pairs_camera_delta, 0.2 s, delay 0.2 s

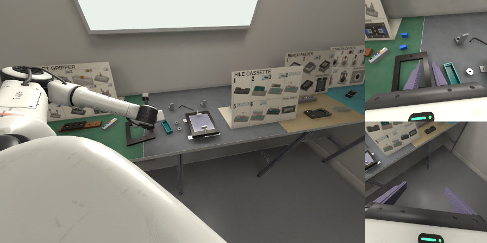R 416 185 86, 30 25 92, 80 45 -38, 128. L -180 3 658, -24 9 97, 93 -25 25, 36. Base. Head 36 45. Camera 515, 0 -71 -71

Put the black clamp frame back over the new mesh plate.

L: position x=-2 y=+16 z=+18 | base forward=+0 left=+0 turn_left=+0.0 | head pan=-0.1 tilt=+0.0
